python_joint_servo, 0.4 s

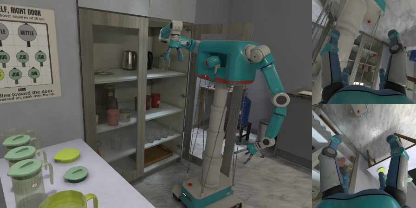R joints 98 36 -65 91 103 -100 58, 431 -65 1327, 1 0 -100, 94 33 1, 125, tips 0 -69 123, 70 0 123, 0 69 124, -70 0 124. L joints -19 31 -48 46 -31 40 -10, 21 282 686, 24 -68 -69, 18 73 -66, 126, tips 0 73 123, 73 0 123, 0 -73 123, -73 0 123. Torso joints 671. Base. Camera 1269 1125 1430, -49 -82 -28, -86 50 4
right.servo_j([1.707, 0.630, -1.143, 1.588, 1.790, -1.747, 1.004])
right.gripper.move(0.125)
right.move_thumb(0.000, -0.069, 0.123)
right.move_index(0.070, 0.000, 0.123)
right.move_middle(0.000, 0.069, 0.124)
right.move_ring(-0.070, 0.000, 0.124)
left.servo_j([-0.328, 0.543, -0.838, 0.795, -0.540, 0.699, -0.175])
left.gripper.move(0.126)
left.move_thumb(0.000, 0.073, 0.123)
left.move_index(0.073, 0.000, 0.123)
left.move_middle(0.000, -0.073, 0.123)
left.move_ring(-0.073, 0.000, 0.123)
torso.move(0.671)
base.move(0.000, 0.000, 0.000)

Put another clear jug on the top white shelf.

right.servo_j([1.708, 0.626, -1.143, 1.580, 1.790, -1.749, 1.001])
right.gripper.move(0.126)
right.move_thumb(0.000, -0.070, 0.123)
right.move_ring(-0.069, 0.000, 0.123)
left.servo_j([-0.328, 0.543, -0.839, 0.794, -0.540, 0.700, -0.175])
base.move(0.079, 0.003, 0.115)
